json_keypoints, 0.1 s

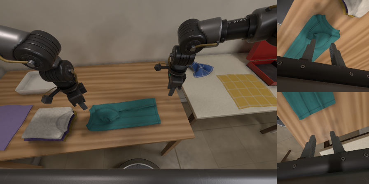R 495 -166 189, 0 0 -100, 100 -7 0, 37. L 409 265 191, 1 0 -100, 82 57 1, 37. Base. Head 0 52. Camera 126 1 647, 61 0 -79, 0 -100 0
{"right": {"points": [495.9, -165.9, 308.7, 466.8, -163.8, 188.8, 524.1, -168.0, 188.6]}, "left": {"points": [407.8, 264.5, 310.6, 432.8, 281.0, 190.9, 385.9, 248.2, 190.3]}, "base": [0.0, 0.0, 0.000], "head": [0.000, 0.909]}

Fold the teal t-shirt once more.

{"right": {"points": [504.4, -162.9, 306.5, 476.1, -158.6, 186.5, 532.9, -167.1, 186.5]}, "left": {"points": [403.8, 250.4, 308.8, 431.2, 264.6, 189.4, 381.6, 236.0, 188.3]}, "head": [-0.001, 0.909]}
